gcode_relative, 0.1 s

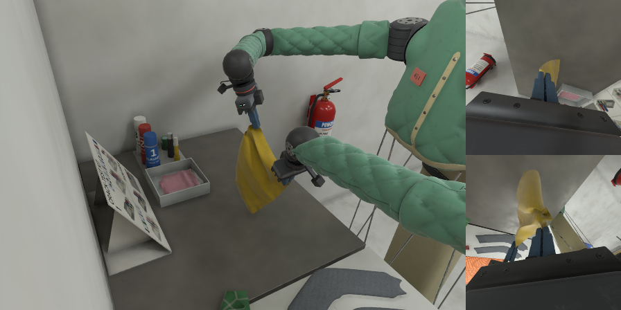R 650 -100 341, -33 1 -94, -43 -89 15, 2. L 589 68 232, -5 -44 -90, 96 24 -16, 2. Base. Camera 915 818 838, -17 -82 -55, -98 18 3

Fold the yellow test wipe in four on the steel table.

T1 G91 G1 X-4.0 Y-5.4 Z-2.7 A1.3 B1.3 C3.4 S0.0
T2 G91 G1 X-5.3 Y-1.5 Z5.8 A2.1 B0.9 C0.0 S0.5
